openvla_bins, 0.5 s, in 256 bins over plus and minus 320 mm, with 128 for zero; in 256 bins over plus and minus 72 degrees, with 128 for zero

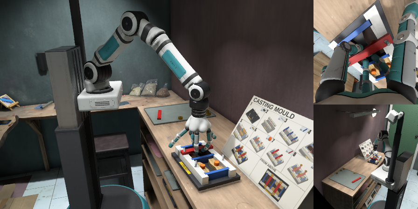R 176 184 1003, 3 94 34, 34 31 -89, 33, tips 0 -25 147, 107 -35 134, 14 20 147, -14 20 147, -111 -36 131. Base. Camera 584, -3 -94 -33

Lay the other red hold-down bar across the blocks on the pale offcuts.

117 100 157 128 120 125 57 128 128 128 128 128 128 128 128 128 128 128 128 128 128 128 128 128 128
